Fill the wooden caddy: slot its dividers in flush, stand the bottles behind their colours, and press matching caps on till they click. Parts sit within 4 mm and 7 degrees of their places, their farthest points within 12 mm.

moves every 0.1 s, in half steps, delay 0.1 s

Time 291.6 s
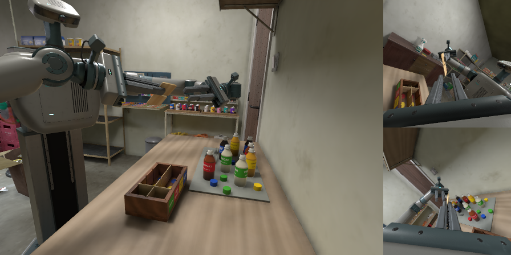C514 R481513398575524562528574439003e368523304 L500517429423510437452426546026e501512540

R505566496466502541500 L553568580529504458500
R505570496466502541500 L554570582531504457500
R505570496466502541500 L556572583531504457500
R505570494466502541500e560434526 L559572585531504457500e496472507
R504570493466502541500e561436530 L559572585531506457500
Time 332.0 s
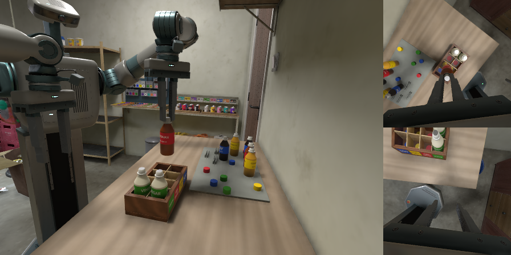C514 R412556371500600500478500402060e362486303 L480532394500600500416500446019e489450478

L436502461
L462520478
L484524494
L494518500
L499508502
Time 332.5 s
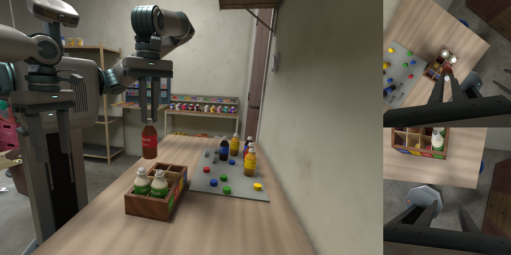C514 R412557371500600500478500402060e362486303 L471534389500600500416500446019e487450471

L499502502
L499500502
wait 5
L499498504
hold
hold
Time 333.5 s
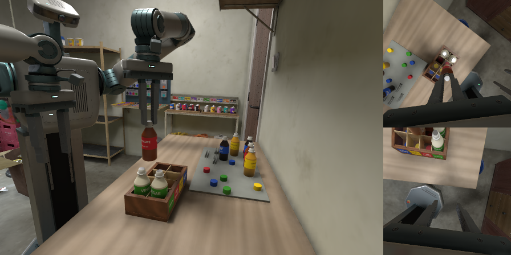C514 R412557371500600500478500402060e361486303 L471535389500600500416500446019e487451471

hold
hold
L499514502
L499534502
L499566502
L500588500e516540476
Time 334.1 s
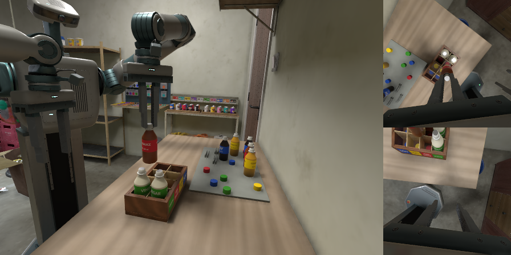C514 R412556371500600500478500402060e361486303 L471540389500600500416500446019e488453470

L498594501
L499586502
L499580502
L499578502
L499570502
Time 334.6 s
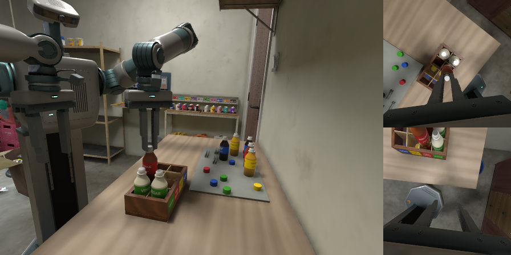C514 R412556371500600500478500402060e361486303 L472558389500600500416500446019e491461466

L499556502
L499540502
L499526502499500498516
L499514502
hold
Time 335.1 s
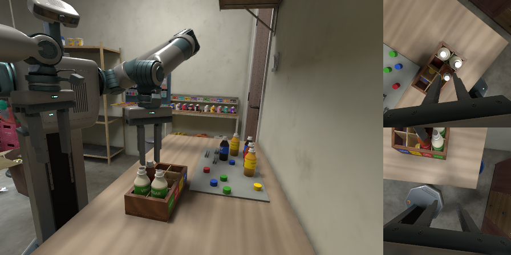C514 R412556371500600500478500402060e361486303 L472567389500600500416500446035e493465464

hold
hold
hold
L499482502
L504466505
L524444518
